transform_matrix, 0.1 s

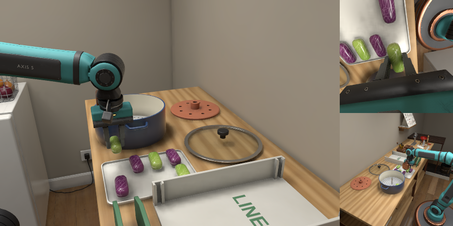R 451 -194 958, 2 8 -100, -97 25 0, 30. Camera 192 -942 1381, 48 79 -39, 85 -53 -2
matrix: -0.250 -0.968 0.024 0.451 -0.964 0.251 0.082 -0.194 -0.086 -0.003 -0.996 0.958; gripper: 0.030

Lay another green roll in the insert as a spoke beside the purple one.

matrix: -0.250 -0.968 0.024 0.474 -0.964 0.251 0.085 -0.152 -0.088 -0.002 -0.996 1.004; gripper: 0.029
